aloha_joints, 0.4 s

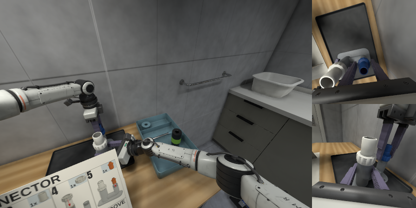R joints 60 -2 -90 55 -36 19 -86, 514 270 74, 16 94 -31, 99 -17 0, 51. L joints 98 33 -112 57 105 -79 131, 600 302 117, 0 0 -100, 94 34 0, 55. Torso joints 377. Base. Camera 160 0 567, 85 0 -53, 0 -100 0
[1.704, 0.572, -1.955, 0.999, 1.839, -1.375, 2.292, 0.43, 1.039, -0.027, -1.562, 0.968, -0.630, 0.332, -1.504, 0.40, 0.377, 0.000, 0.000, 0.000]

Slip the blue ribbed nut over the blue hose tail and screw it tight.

[1.703, 0.572, -1.954, 0.999, 1.839, -1.376, 2.299, 0.28, 1.039, -0.027, -1.562, 0.967, -0.630, 0.333, -1.504, 0.23, 0.377, 0.000, 0.000, 0.000]
